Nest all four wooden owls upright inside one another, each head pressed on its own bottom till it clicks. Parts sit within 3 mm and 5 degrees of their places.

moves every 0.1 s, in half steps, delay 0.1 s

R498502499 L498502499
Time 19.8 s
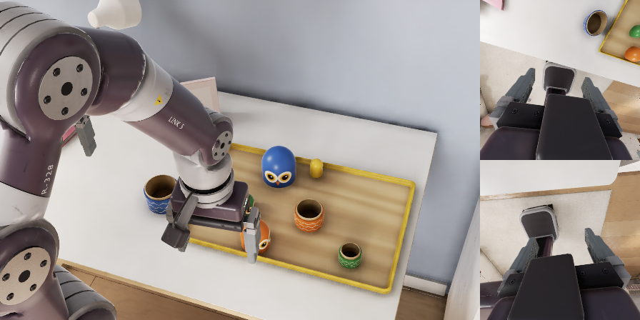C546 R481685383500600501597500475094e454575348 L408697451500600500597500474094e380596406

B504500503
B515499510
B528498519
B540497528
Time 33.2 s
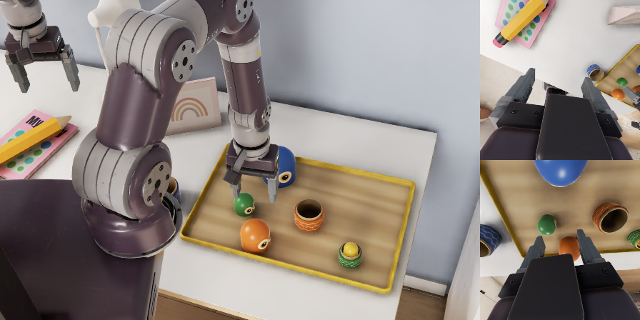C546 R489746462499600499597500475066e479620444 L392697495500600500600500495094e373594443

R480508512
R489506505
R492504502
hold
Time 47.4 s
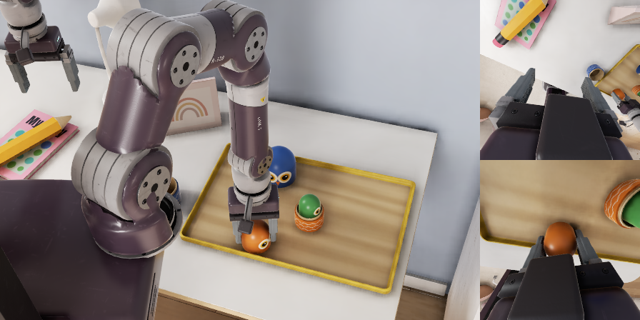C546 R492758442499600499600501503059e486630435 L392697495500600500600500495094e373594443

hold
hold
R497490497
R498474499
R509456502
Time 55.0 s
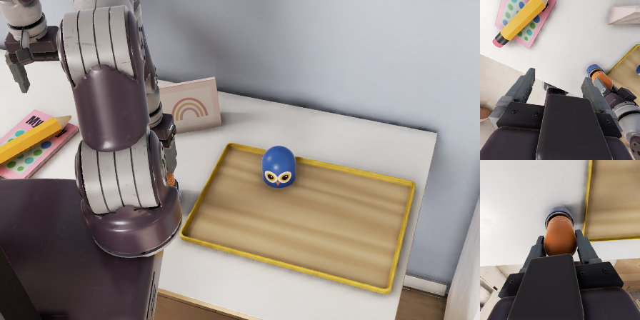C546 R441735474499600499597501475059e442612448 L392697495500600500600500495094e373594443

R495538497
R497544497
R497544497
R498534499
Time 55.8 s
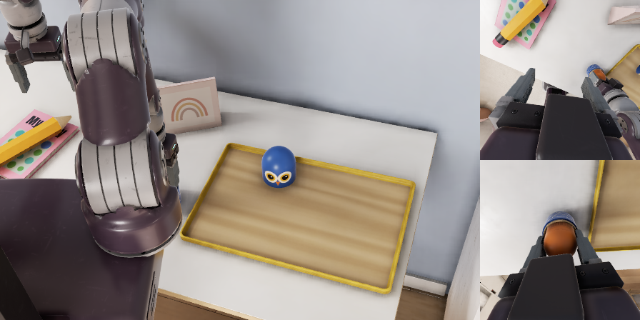C546 R441748474499600499597501475059e441623452 L392697495500600500600500495094e373594443

hold
R498500499
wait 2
R498502499
R497504497
hold
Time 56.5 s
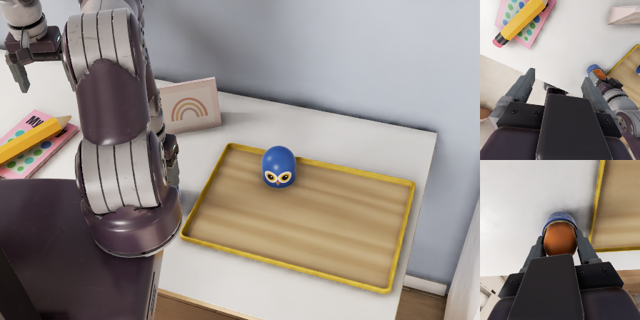C546 R440748474499600499597501475059e441624452 L392697495500600500600500495094e373594443

R497502497500500500514
R498502499500500500513
R499502498
hold
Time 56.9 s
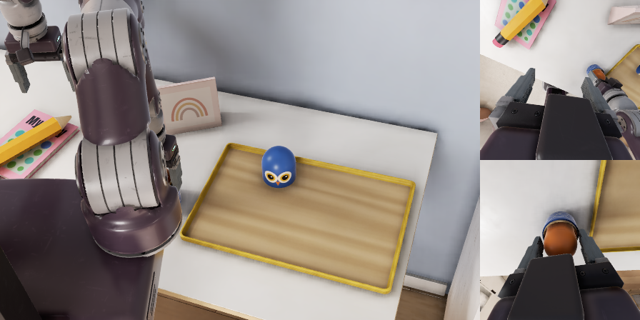C546 R440749474498600499597501475072e441624453 L392697495500600500600500495094e373594443

hold
hold
R498490499499500498522
R499476498
R508456500
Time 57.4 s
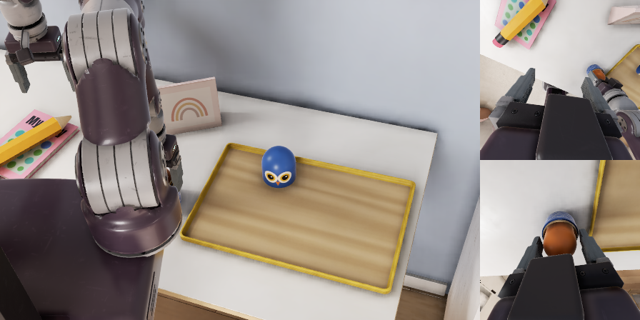C546 R440747474499600499597501475094e441621452 L392697495500600500600500495094e373594443

R521442502500500500500
R542444509
R564452513
R584472518
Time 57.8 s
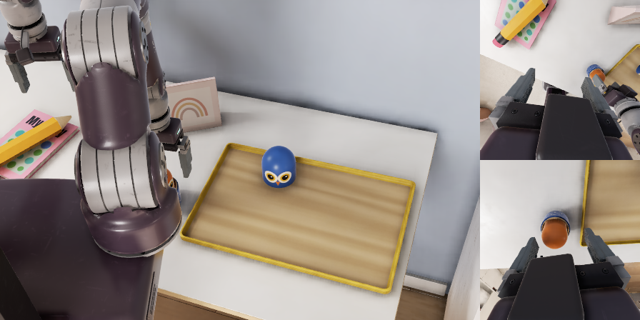C546 R448735475498600500597501475094e449611448 L392697495500600500600500495094e373594443

R597488521
R603496521
R604498523
R601500522
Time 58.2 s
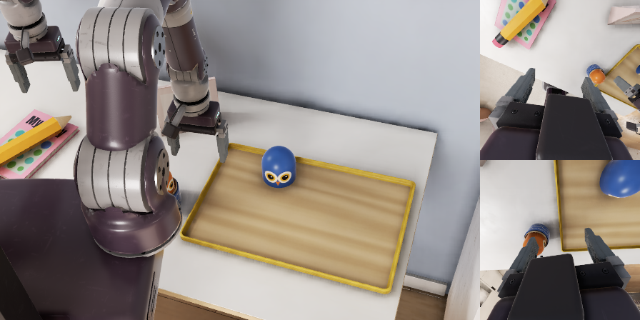C546 R470732480498600499597502475094e464612448 L392697495500600500600500495094e373594443

R601500522
R603502521
R599508520
R586516518
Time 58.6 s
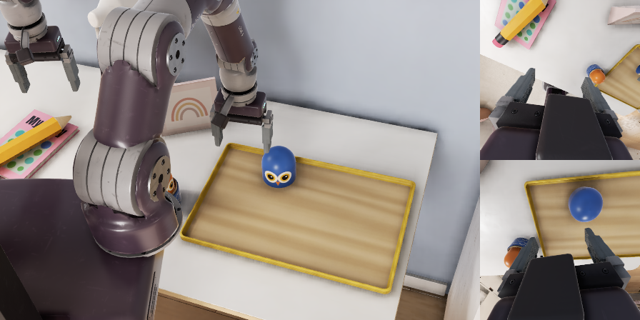C546 R490732484498600499597502475094e475615448 L392697495500600500600500495094e373594443

R563522511
R535522505
R513518501
R502512499
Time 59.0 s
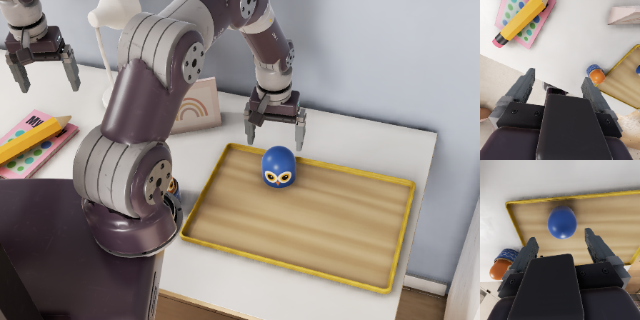C546 R505737487499600499597501475094e483623448 L392697495500600500600500495094e373594442

R499508498
hold
hold
hold
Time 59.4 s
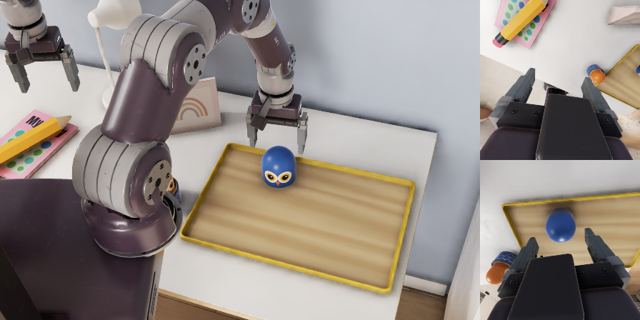C546 R505738488499600499597501475094e484624449 L392697495500600500600500495094e373594443

hold
hold
R497498497
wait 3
R497516497
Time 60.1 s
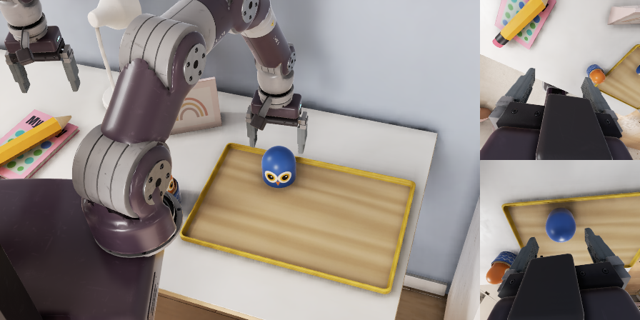C546 R505738488499600499597501475094e483624449 L392697495500600500600500495094e373594443

R499534496
R499554496
R499564496
R499552496
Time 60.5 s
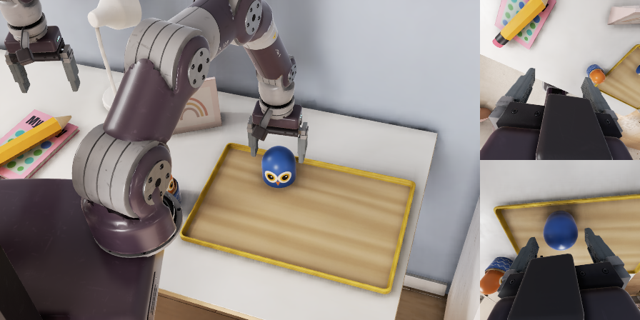C546 R505749488499600499597501475094e485633451 L392697495500600500600500495094e373594443

R497536497
R497520497
R497510497
R499504498
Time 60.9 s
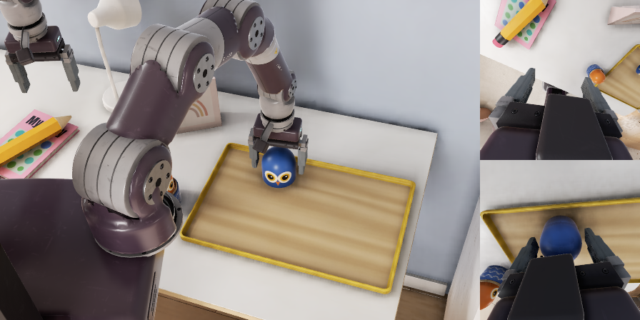C546 R505755487499600499597501475094e485638451 L392697495500600500600500495094e373594442

hold
hold
R497498497500500500460
R497500497500500500460
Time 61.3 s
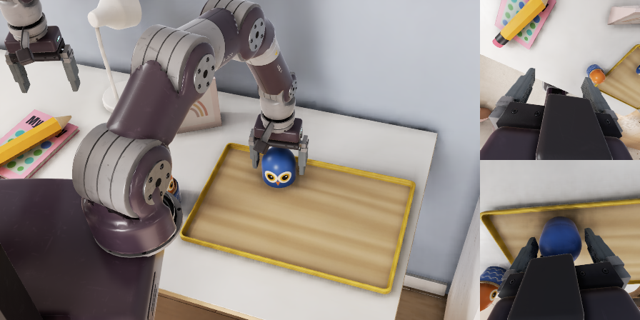C546 R505755488499600499597501475086e485639451 L392697495500600500600500495094e373594443

R497500497500500500460
R497500497500500500490
R497500497500500500490
R497500497500500500490
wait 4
R495492495
R488480493
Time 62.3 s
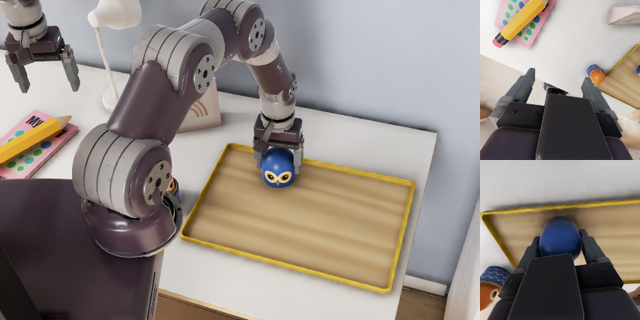C546 R505754487499600499597501475075e485638451 L392697495500600500600500495094e373594443

R471468492
R451460487
R431456482
R415456478
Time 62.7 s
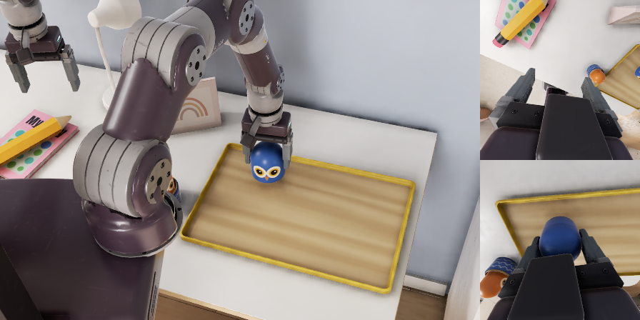C546 R495746485499600499597501475075e479628451 L392697495500600500600500495094e373594443

R408458476
R406460476
R404462477
R404464475498500501500
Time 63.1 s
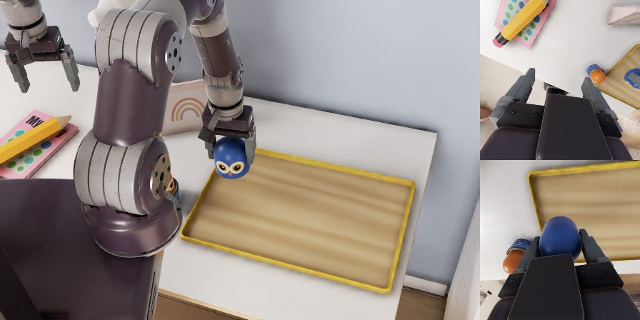C546 R475737481499600499597501475075e466616450 L392697495500600500600500495094e373594443

R404462475
R404462475
R404464477
R409470478
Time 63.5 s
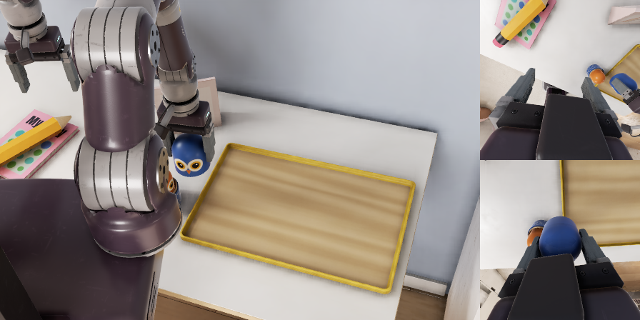C546 R454729476500600499597500475075e451607446 L392697495500600500600500495094e373594443

R422484480
R439500484
R462510492
R484514496
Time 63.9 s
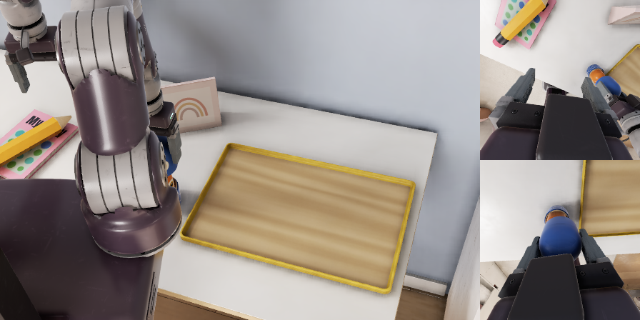C546 R441728474499600499597501476075e443606444 L392697495500600500600500495094e373594443

R493510498
R495506497
hold
R497502497
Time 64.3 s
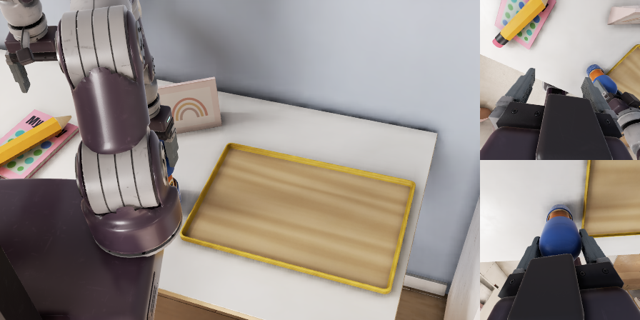C546 R441729473499600499597501475075e442607445 L392697495500600500600500495094e373594443

hold
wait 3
R498506499
R498516501
R498526501
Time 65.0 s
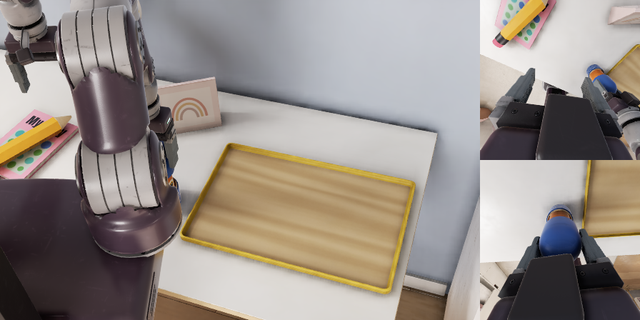C546 R441731474499600499597501475075e442609446 L392697495500600500600500495094e373594443

R498532501
R498526501
R497518497
R497510497
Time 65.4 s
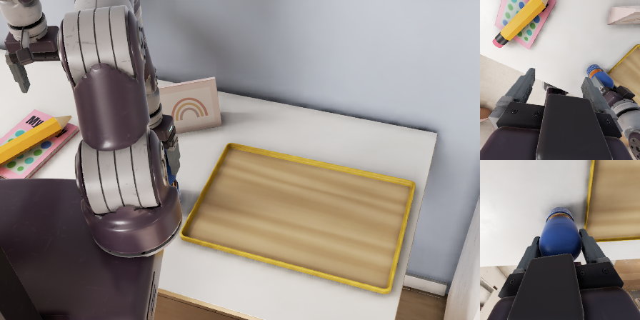C546 R441736474499600498597501475075e442613448 L392697495500600500600500495094e373594443

R498506499
hold
hold
hold
R497512497
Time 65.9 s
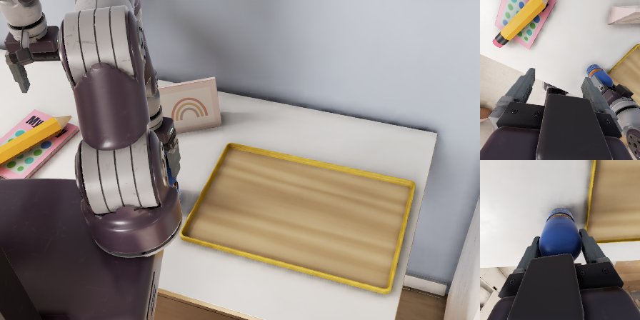C546 R441737474499600499597501475075e442614449 L392697495500600500600500495094e373594443

R497524497
R497528497
R499526498502498499500
R499518498502484499500
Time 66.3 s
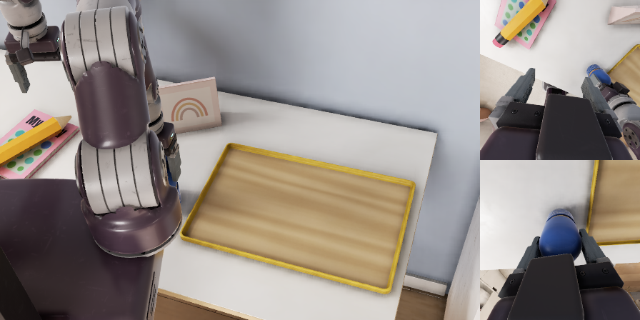C546 R440741474499600499597501475075e442618450 L392697495500600500600500495094e373594443

R498510499502472499500
R497512497500466500500
R497514497500466500500
R499510496500480500500
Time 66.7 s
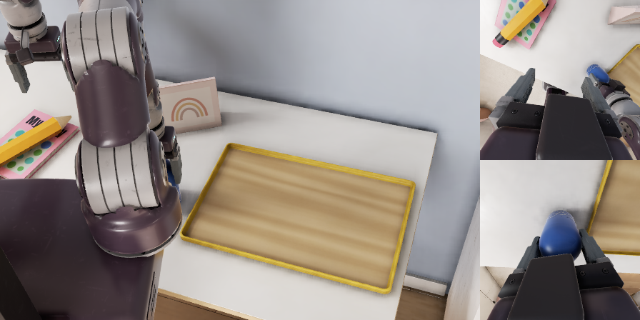C546 R441745474499600499600501497075e442621451 L392697495500600500600500495094e373594443

R498508499500492500500
hold
hold
R499502498
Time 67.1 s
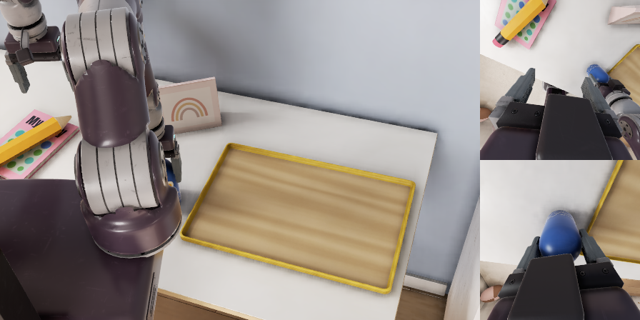C546 R440745474499600499600501503075e442621451 L392697495500600500600500495094e373594443

R499494496
R498492499
R498492499
hold
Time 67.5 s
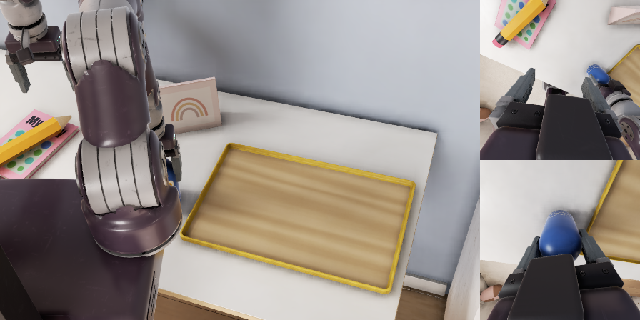C546 R441744474499600499600501503075e442620451 L392697495500600500600500495094e373594443

hold
hold
R498504499
R497508497
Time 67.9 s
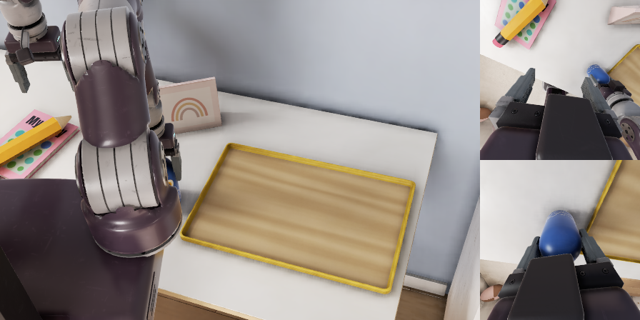C546 R441744474499600499600501503075e442620451 L392697495500600500600500495094e373594443

R497508497
R499506498499500498519
hold
hold
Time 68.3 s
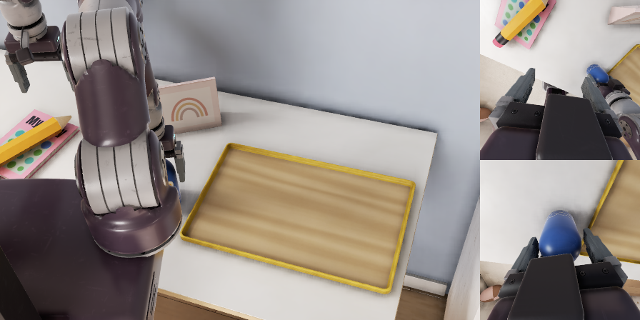C546 R441745474499600498600501503094e441621451 L392697495500600500600500495094e373594443

hold
R497498497
R497484497
R497464497
R497434497
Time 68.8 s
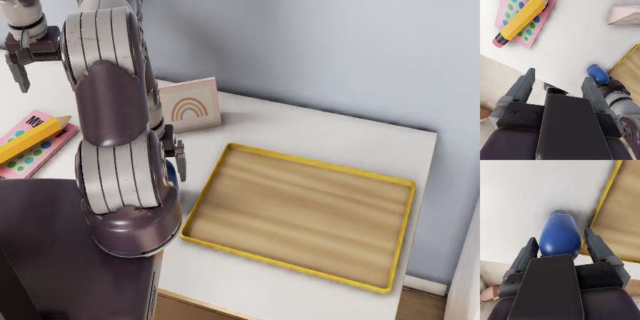C546 R441743474499600499600501503094e442619451 L392697495500600500600500495094e373594443

R498408499
R498398499500500500500
R498400499
R497424497
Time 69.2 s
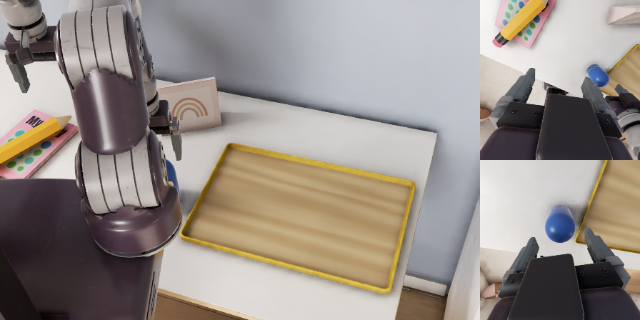C546 R440725474499600500600501503094e442604443 L392697495500600500600500495094e373594443

R497454497
R498478499
hold
hold
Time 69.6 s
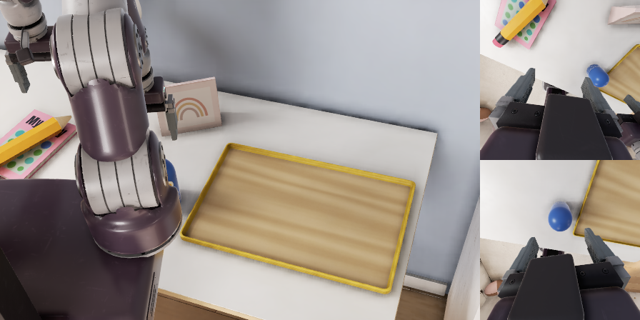C546 R440713474499600499600501503094e443595437 L392697495500600500600500495094e373594443

hold
hold
hold
hold
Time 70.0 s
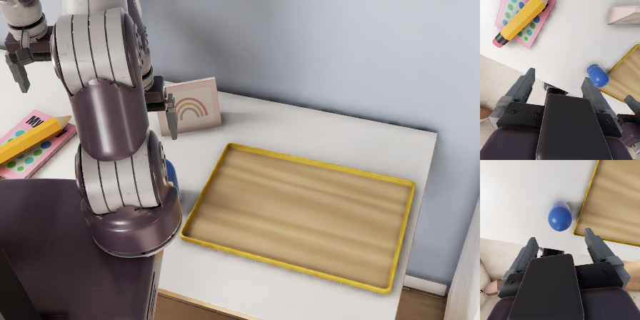C546 R440713474499600499600501503094e443595437 L392697495500600500600500495094e373594443

hold
hold
hold
hold
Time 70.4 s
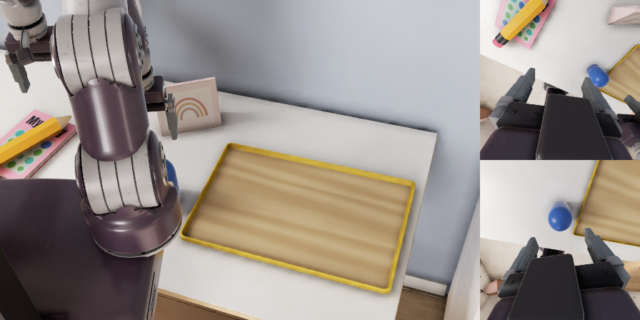C546 R440713474499600499600501503094e443595437 L392697495500600500600500495094e373594443

done
